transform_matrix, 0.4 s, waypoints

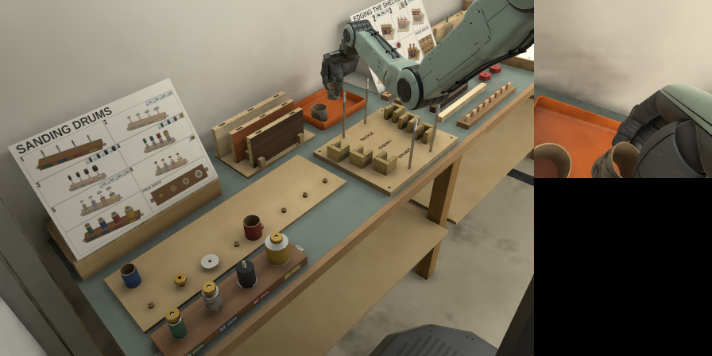R 742 -311 100, 1 -1 -100, 91 -42 1, 37, tips 20 28 148, 30 83 149, 8 83 150, -13 52 67. Base. Camera -126 736 815, 60 -49 -63, -68 -72 -9
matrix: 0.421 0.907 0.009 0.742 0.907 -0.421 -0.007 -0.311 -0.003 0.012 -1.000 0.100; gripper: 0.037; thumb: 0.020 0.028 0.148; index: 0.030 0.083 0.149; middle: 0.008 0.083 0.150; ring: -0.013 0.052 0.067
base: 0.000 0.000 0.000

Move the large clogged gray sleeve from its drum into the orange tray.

matrix: 0.421 0.907 0.010 0.742 0.907 -0.421 -0.008 -0.312 -0.003 0.012 -1.000 0.067; gripper: 0.022; thumb: 0.020 0.037 0.146; index: 0.030 0.079 0.149; middle: 0.008 0.079 0.149; ring: -0.013 0.052 0.068
